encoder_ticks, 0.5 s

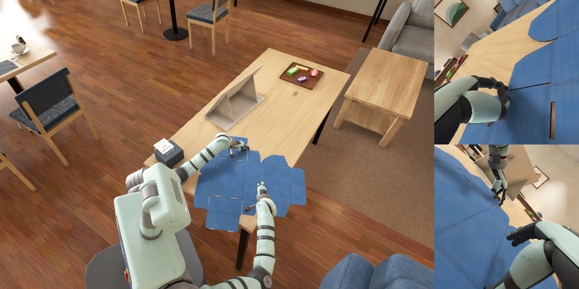R joints 68 16 -52 72 66 -44 9, 591 130 26, 17 29 -94, 48 81 34, 81, tips 11 -10 103, 18 89 104, 3 89 105. L joints 40 27 17 79 41 -81 24, 642 424 0, 12 2 -99, -98 -18 -12, 0, tips 27 -65 79, 24 -92 102, 5 -34 54. Torso joints 176. Base. Camera 121 -402 1195, 27 59 -76, 91 -42 -1
2826,2234,1459,2866,2802,1545,2153,81,11,-10,103,18,89,104,3,89,105,2499,2359,2242,2948,2513,1128,2318,0,27,-65,79,24,-92,102,5,-34,54,176,0,0,2048

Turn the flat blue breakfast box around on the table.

2824,2248,1461,2858,2839,1560,2105,81,10,-13,102,18,90,104,4,90,106,2427,2365,2269,3051,2588,1055,2312,0,28,-66,79,25,-89,103,5,-34,54,175,0,0,2048
